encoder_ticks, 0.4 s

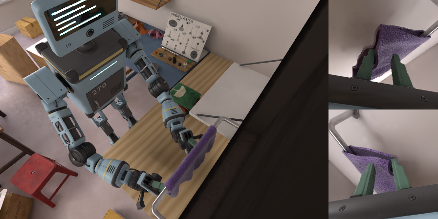R joints 63 18 -36 59 -138 -38 -97, 731 -218 1153, 72 19 67, 65 16 -74, 31. L joints 76 -7 -52 33 -136 -49 -97, 730 -26 1157, 65 -34 68, -61 30 74, 30. Torso joints 480. Base. Camera 835 -320 1854, -40 42 -81, 76 64 -4
2762,2252,1642,2722,473,1611,946,31,2912,1969,1458,2421,505,1492,949,30,480,0,0,2048

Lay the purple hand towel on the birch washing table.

2758,2257,1649,2741,478,1624,938,23,2903,1983,1465,2461,510,1513,932,23,480,0,0,2048
